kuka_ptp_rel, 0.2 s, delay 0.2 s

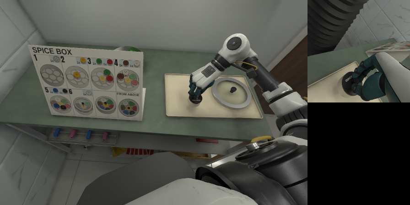R joints 9 63 90 -76 98 87, 342 -346 108, -1 7 -100, -13 99 7, 8, tips 14 33 124, 25 57 126, 7 56 125, -10 40 61, -21 40 55. Torso joints 287. Base. Camera 97 -34 591, 48 -22 -85, -37 -93 3

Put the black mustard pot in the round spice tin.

PTP_REL {A1 8.07, A2 -8.48, A3 -3.62, A4 -8.83, A5 2.28, A6 5.28}
GRIP(0.0)
SET_thumb({thumb_x 0.0, thumb_y 1.1, thumb_z -1.0})
SET_index({index_x -0.1, index_y -1.0, index_z -1.0})
SET_ring({ring_x 0.1, ring_y 0.9, ring_z -1.6})
SET_little({little_x -0.3, little_y 0.7, little_z -1.0})
